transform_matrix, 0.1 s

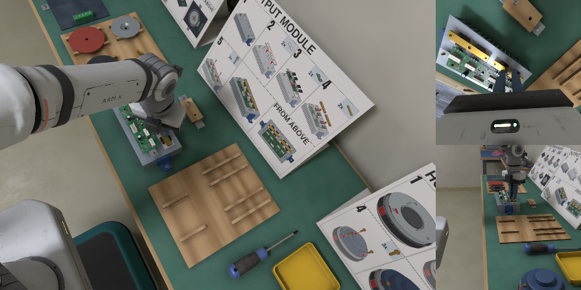R 499 178 915, 1 1 -100, 66 -75 0, 13. Camera 389 -139 1581, 29 29 -91, 85 -51 11
matrix: 0.752 0.659 0.005 0.499 0.659 -0.752 0.006 0.178 0.007 -0.001 -1.000 0.915; gripper: 0.013

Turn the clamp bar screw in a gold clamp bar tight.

matrix: 0.346 0.938 0.011 0.499 0.938 -0.346 0.006 0.178 0.009 0.008 -1.000 0.916
